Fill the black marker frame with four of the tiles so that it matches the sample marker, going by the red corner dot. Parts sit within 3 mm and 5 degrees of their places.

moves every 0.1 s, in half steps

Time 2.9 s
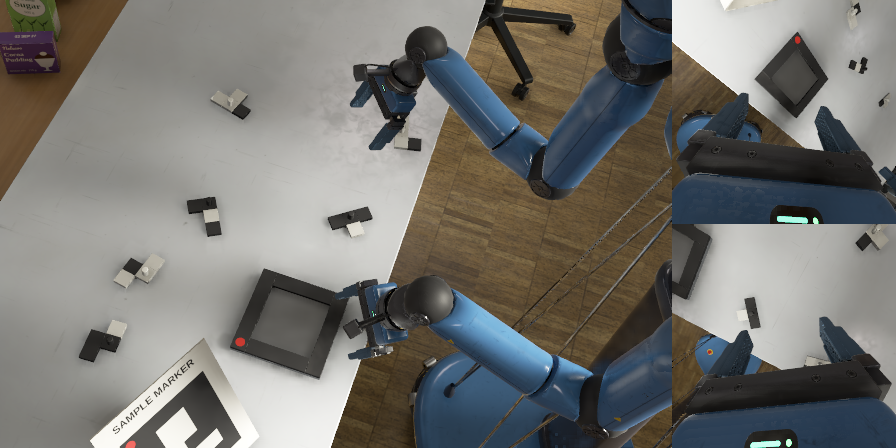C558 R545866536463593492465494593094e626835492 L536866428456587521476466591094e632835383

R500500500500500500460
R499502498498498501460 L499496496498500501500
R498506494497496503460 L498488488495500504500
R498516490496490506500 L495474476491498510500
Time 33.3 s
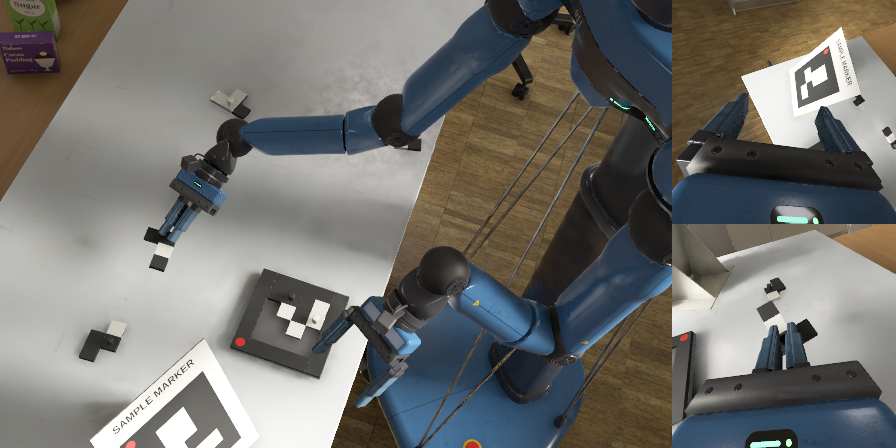C558 R450893482444542429420494559012e559842521 L529832390439564454440500580094e623849419

R484496431484534509500
R492498434486534509500
R498498438488536507500
R505498440488536507500
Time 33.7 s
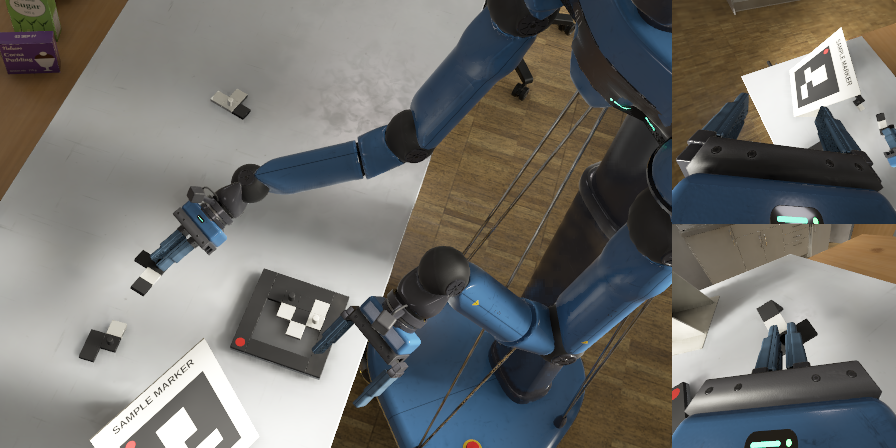C558 R448892467425532442438497579012e565844514 L529832390439564454440500580094e623849419

R511496443490536505500
R519498447492536502500
R527496448494536500500
R535500452494536498500
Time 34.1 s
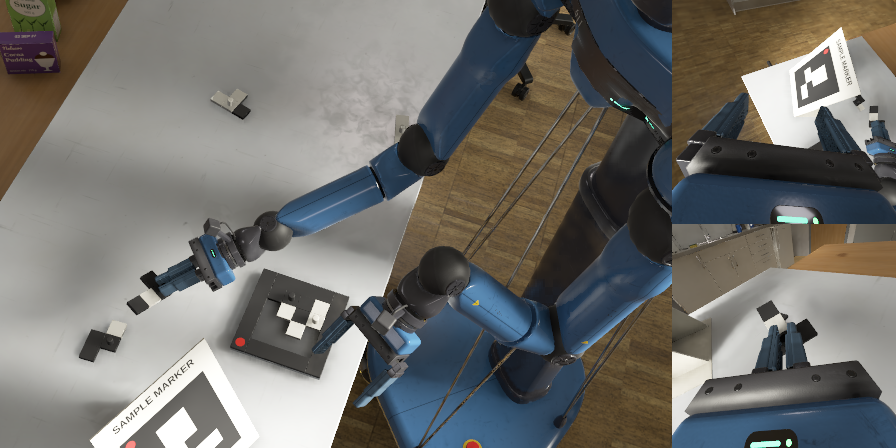C558 R451892455411527463462501592012e571845508 L529832390439564454440500580094e623849419

R542500458496536496500
R548502461498534494500
R556502463497534490500
R562502466497536488500
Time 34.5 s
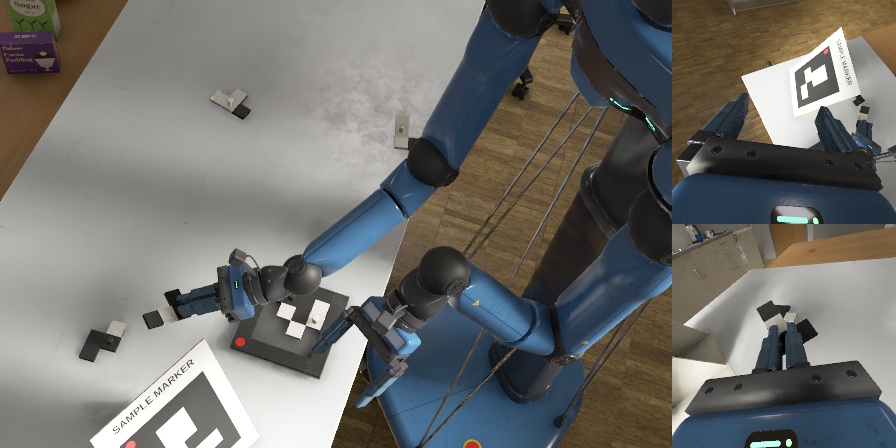C558 R462892446406531487488505599012e575845502 L529832390439564454440500580094e623849419

R568502470497536488500
R575502474497534488500
R579500478497534486500
R583500479497534484500
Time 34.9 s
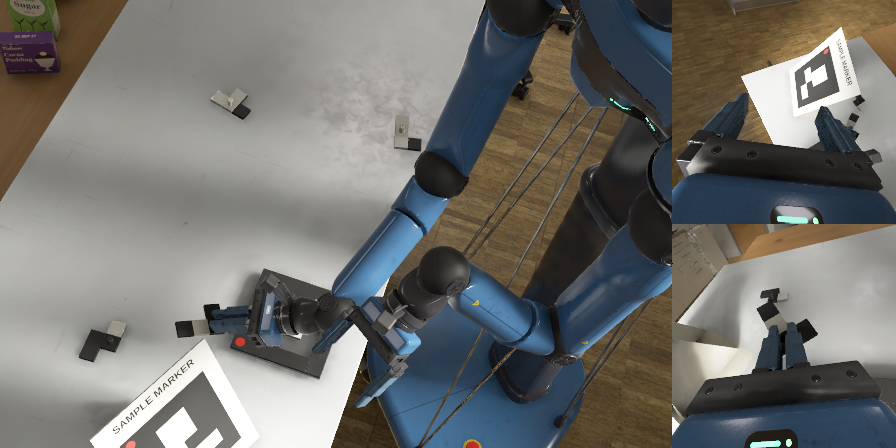C558 R476893440408539508511507599012e577844495 L529832390439564454440500580094e623849419

R589502483497532482500
R595504487497532482500
R598504492497534484500
R596506497499534484500
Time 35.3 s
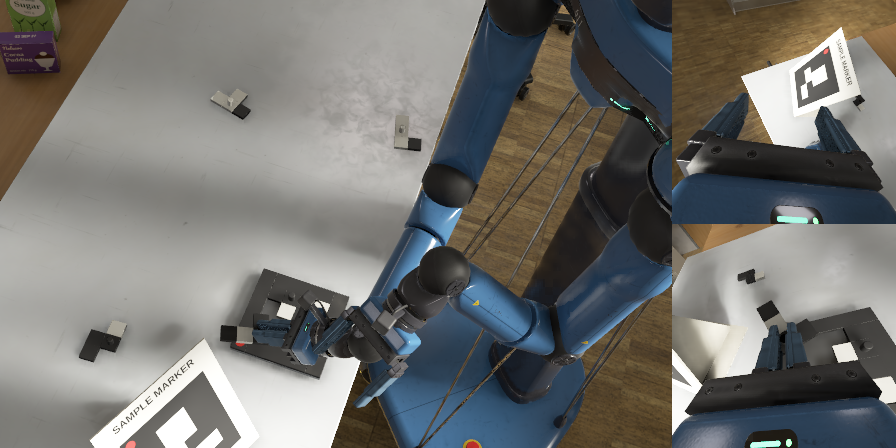C558 R500894437420552530539506592012e581843488 L529832390439564454440500580094e623849419

R588508499499534482500
R574510500497532482500
R548512501497528484500
R524516503497524488500
